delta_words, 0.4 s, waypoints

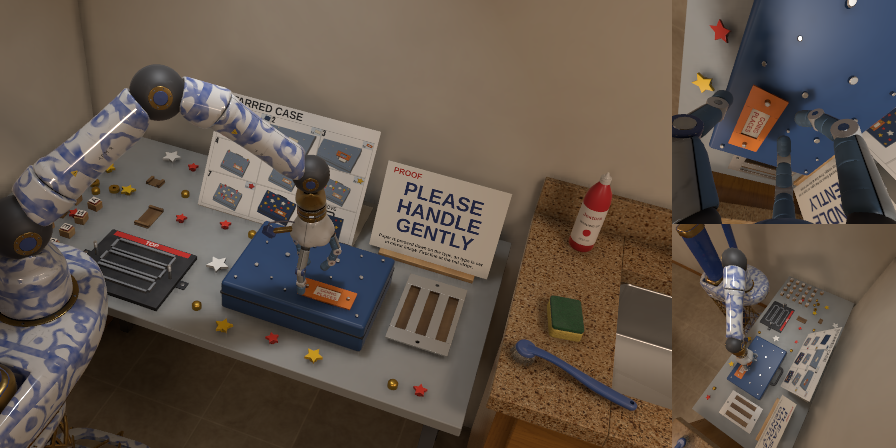R 47 1087 1186, 9 100 4, 34 -7 94, 61, tips 0 -70 147, 20 12 147, -20 11 147. Base. Camera 1215, 6 63 77, 100 -9 0

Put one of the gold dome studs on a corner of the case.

R left 13 up 21 near 4 cw 2 close 6t500520500i504502500m496502500 B500500500
